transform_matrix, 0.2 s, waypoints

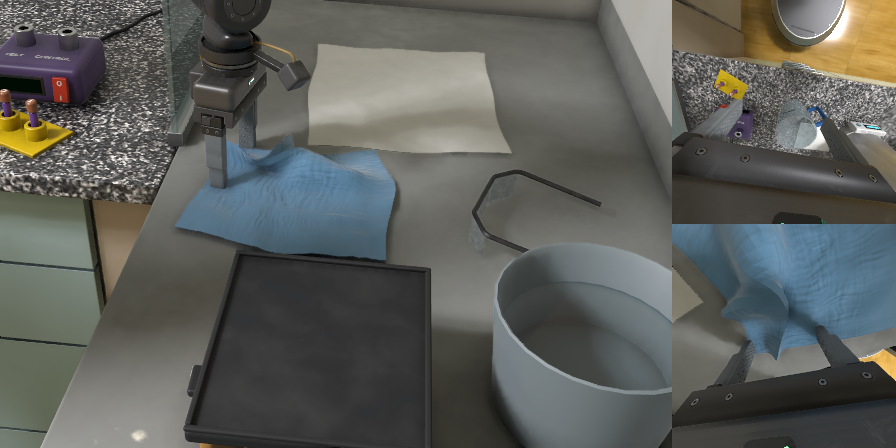R 507 -530 13, 0 0 -100, -99 12 0, 85. L 449 -84 272, 0 0 -100, 0 100 0, 110. Camera -335 -760 557, 80 10 -59, 16 -99 5
right matrix: -0.121 -0.993 -0.003 0.507 -0.993 0.121 -0.002 -0.530 0.002 0.003 -1.000 0.013; gripper: 0.085
left matrix: -1.000 0.000 -0.001 0.449 0.000 1.000 0.000 -0.084 0.001 0.000 -1.000 0.272; gripper: 0.110

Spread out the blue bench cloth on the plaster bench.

right matrix: -0.074 -0.997 -0.001 0.498 -0.997 0.074 -0.001 -0.532 0.001 0.001 -1.000 0.009; gripper: 0.091
left matrix: -1.000 0.000 -0.001 0.449 0.000 1.000 0.001 -0.085 0.001 0.001 -1.000 0.272
